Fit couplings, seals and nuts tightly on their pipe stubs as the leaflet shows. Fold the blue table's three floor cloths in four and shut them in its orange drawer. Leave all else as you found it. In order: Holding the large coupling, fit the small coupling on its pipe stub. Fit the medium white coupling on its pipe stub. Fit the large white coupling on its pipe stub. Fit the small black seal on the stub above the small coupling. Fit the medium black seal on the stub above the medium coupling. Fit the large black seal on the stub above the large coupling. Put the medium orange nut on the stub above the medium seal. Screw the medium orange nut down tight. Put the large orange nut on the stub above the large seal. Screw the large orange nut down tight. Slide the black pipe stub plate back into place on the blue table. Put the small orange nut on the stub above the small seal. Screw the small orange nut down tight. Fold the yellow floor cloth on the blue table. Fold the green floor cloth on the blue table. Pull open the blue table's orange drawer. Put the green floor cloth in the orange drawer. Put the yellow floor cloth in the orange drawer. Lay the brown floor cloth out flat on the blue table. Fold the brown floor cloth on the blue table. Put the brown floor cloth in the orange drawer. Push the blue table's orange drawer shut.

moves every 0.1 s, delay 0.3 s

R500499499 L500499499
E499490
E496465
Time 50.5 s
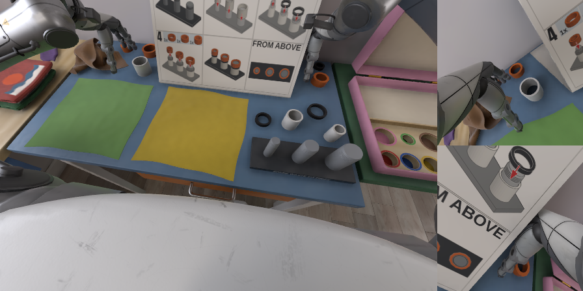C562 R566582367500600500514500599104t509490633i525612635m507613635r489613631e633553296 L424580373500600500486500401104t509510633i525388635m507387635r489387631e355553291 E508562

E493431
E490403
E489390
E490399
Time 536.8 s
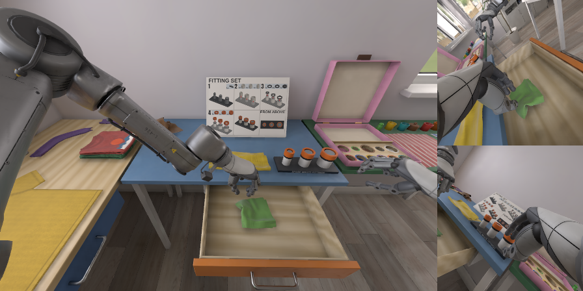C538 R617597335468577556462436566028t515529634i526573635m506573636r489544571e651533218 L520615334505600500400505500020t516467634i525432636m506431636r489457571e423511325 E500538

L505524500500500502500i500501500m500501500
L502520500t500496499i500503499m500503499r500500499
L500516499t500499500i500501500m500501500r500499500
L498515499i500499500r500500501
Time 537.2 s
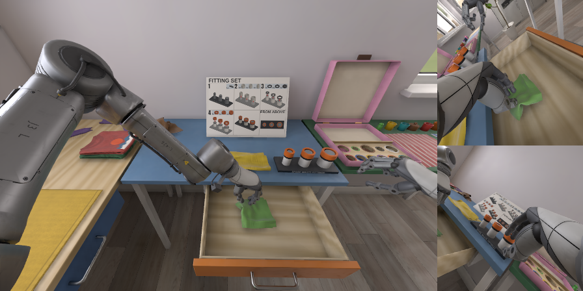C538 R617597335468577556462436566028t515529634i526573635m506573636r489544571e651533217 L524627334501600500400501500013t516464634i525435636m506434635r489457571e430521330 E500538

L497514500r500500501
L496513500
L495511499
L494509499
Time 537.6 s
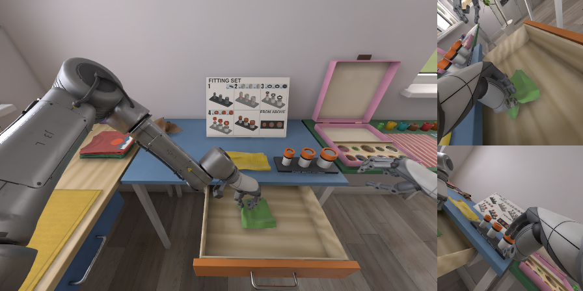C538 R617597335468577556462436566028t515529634i526573635m506573636r489544571e651533218 L524635334500600500400500500011t516463634i525436635m506436635r489456572e432528332 E500538

L493509499
L493509500
L493509500
L493509499
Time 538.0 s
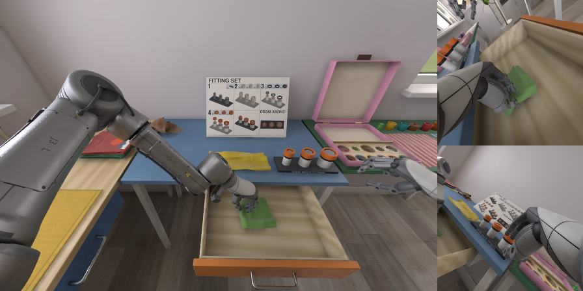C538 R617597335468577556462436566028t515529634i526573635m506573636r489544571e651533217 L523640334500600500400500500011t516463634i525436635m506436635r489457572e430534333 E500538

L493508499
L496505499
hold
hold
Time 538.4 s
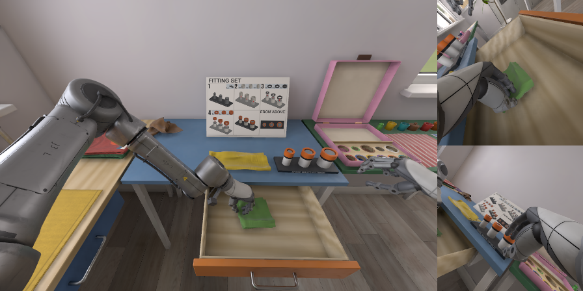C538 R617597335468577556462436566028t515529634i526573635m506573636r489544571e651533217 L520644334500600500400500500011t516463634i525436635m506436635r489457572e427538333 E500538

hold
L499499499
L499495499
L499488499
L499482499
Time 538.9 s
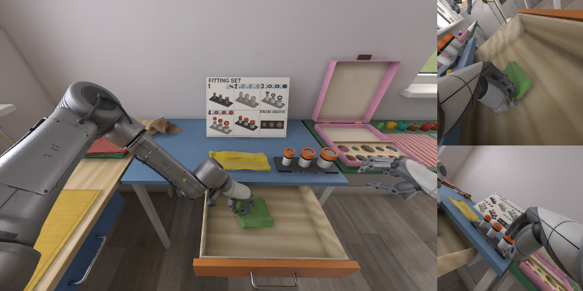C538 R617597335468577556462436566028t515529634i526573635m506573636r489544571e651533218 L519645334500600500400500500011t516463634i525436635m506436635r489457572e426539333 E500538

L498480499
L499476499t499504500i500496500m500496500
L499468500t499507500i500493500m500493500
L500462499t498510500i500490500m500490500
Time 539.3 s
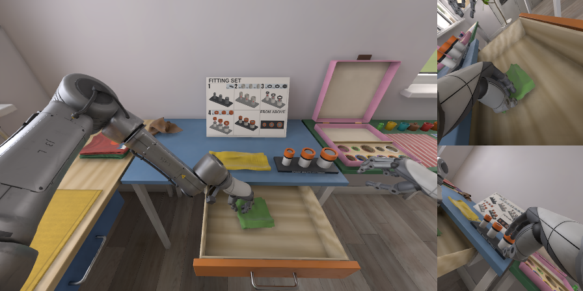C538 R617597335468577556462436566028t515529634i526573635m506573636r489544571e651533217 L519640334500600500400500500011t516463634i525436635m506436635r489457572e426535333 E500538

L500459499t498511500i500490500m500489500
L500459499i500493500
L499459499500500500500
L499468499t500501500
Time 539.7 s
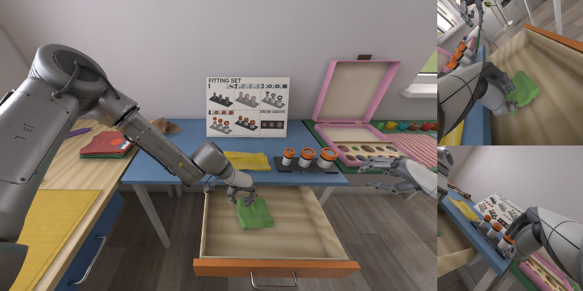C538 R617597335468577556462436566028t515529634i526573635m506573636r489544571e651533217 L519626334500600500400500500029t515472634i525427635m506427635r489457572e426523330 E500538

L499483500
hold
hold
hold
